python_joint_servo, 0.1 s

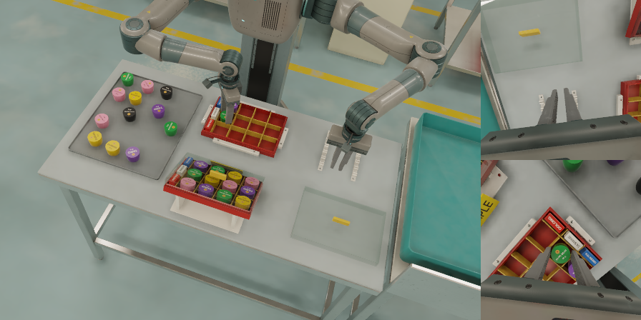R joints 86 17 -90 114 -94 90 -30, 484 6 42, 0 0 -100, -80 -60 0, 52. L joints 108 62 -110 97 -83 84 35, 596 447 102, 0 0 -100, 2 -100 0, 17. Torso joints 636. Base. Camera 1521 318 1277, -57 -13 -81, -33 94 8
right.servo_j([1.506, 0.298, -1.577, 1.990, -1.638, 1.573, -0.519])
right.gripper.move(0.052)
left.servo_j([1.877, 1.080, -1.918, 1.691, -1.440, 1.474, 0.604])
left.gripper.move(0.017)
torso.move(0.636)
base.move(0.000, 0.000, 0.000)

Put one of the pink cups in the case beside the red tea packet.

right.servo_j([1.531, 0.308, -1.555, 1.996, -1.607, 1.587, -0.519])
